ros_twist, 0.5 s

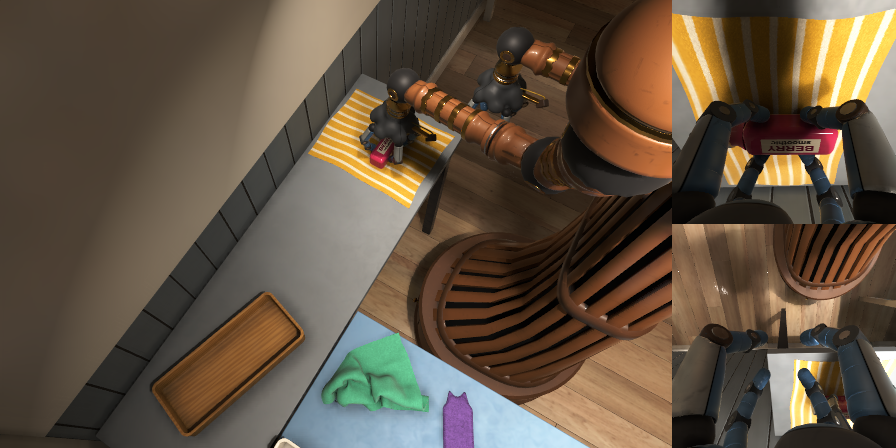R 299 -255 109, 0 0 -100, 74 67 0, 69, tips 0 -45 179, 45 0 179, 0 44 179, -44 0 179. L 528 -97 36, 12 0 -99, -66 74 -8, 68, tips 0 44 178, 42 2 178, -1 -43 178, -43 0 178. Base. Camera 164 658 1347, 26 -32 -91, -86 -50 -6

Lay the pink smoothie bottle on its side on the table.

right_twist: {linear: {x: 0.000, y: 0.000, z: 0.000}, angular: {x: 0.00, y: 0.00, z: 0.00}}
right_gripper: {position: 0.069}
right_thumb: {thumb_x: 0.000, thumb_y: 0.000, thumb_z: 0.000}
right_index: {index_x: 0.000, index_y: 0.000, index_z: 0.000}
right_middle: {middle_x: 0.000, middle_y: 0.000, middle_z: 0.000}
right_ring: {ring_x: 0.000, ring_y: 0.000, ring_z: 0.000}
left_twist: {linear: {x: 0.000, y: 0.000, z: -0.010}, angular: {x: 0.00, y: 0.00, z: 0.00}}
left_gripper: {position: 0.073}
left_thumb: {thumb_x: 0.000, thumb_y: 0.032, thumb_z: 0.010}
left_index: {index_x: 0.041, index_y: 0.020, index_z: 0.014}
left_middle: {middle_x: -0.024, middle_y: -0.035, middle_z: 0.013}
left_ring: {ring_x: -0.036, ring_y: -0.022, ring_z: 0.013}
cmd_vel: {linear: {x: 0.000, y: 0.000}, angular: {z: 0.000}}
